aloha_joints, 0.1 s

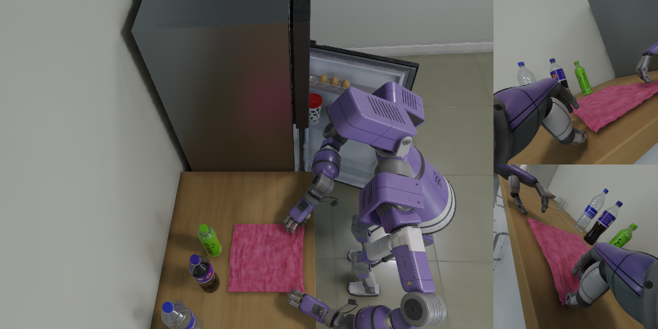R joints 55 20 -78 116 5 -59 43, 369 137 879, 19 21 -96, 65 70 29, 39, tips 16 19 125, 21 72 125, 4 72 125, -12 73 122. L joints -52 72 22 96 37 42 39, 336 418 892, 53 -41 -74, -77 12 -62, 44, tips 15 -17 124, 21 -77 126, 4 -77 125, -13 -77 122. Torso joints 475. Camera 285 829 2410, 18 -53 -83, -98 -15 -12
[-0.908, 1.263, 0.379, 1.681, 0.647, 0.739, 0.673, 0.46, 0.015, -0.017, 0.124, 0.021, -0.077, 0.126, 0.004, -0.077, 0.125, -0.013, -0.077, 0.122, 0.967, 0.346, -1.353, 2.020, 0.085, -1.035, 0.759, 0.40, 0.016, 0.019, 0.125, 0.021, 0.072, 0.125, 0.004, 0.072, 0.125, -0.012, 0.073, 0.122, 0.475]

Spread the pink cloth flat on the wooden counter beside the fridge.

[-0.999, 1.215, 0.544, 1.700, 0.533, 0.717, 0.798, 0.60, 0.015, -0.009, 0.124, 0.021, -0.085, 0.126, 0.004, -0.085, 0.125, -0.013, -0.085, 0.122, 0.987, 0.354, -1.333, 2.077, 0.099, -1.082, 0.762, 0.63, 0.017, 0.003, 0.124, 0.021, 0.082, 0.125, 0.004, 0.082, 0.125, -0.012, 0.083, 0.121, 0.476]
